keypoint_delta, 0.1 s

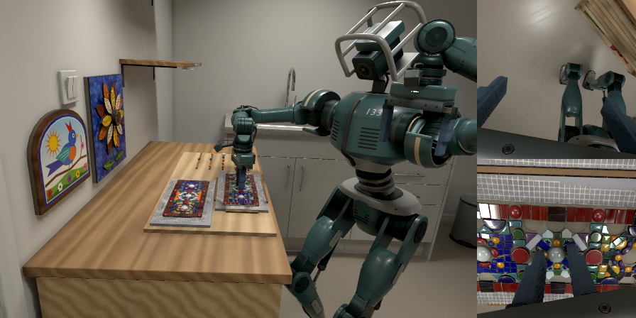R 28 410 1041, 0 100 0, -28 0 96, 25. L 373 142 647, 0 100 0, -55 0 84, 110. Base. Camera 449, 2 29 96, 100 -5 0

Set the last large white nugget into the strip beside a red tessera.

R500497500502500492498500508 L500500500 B500500500
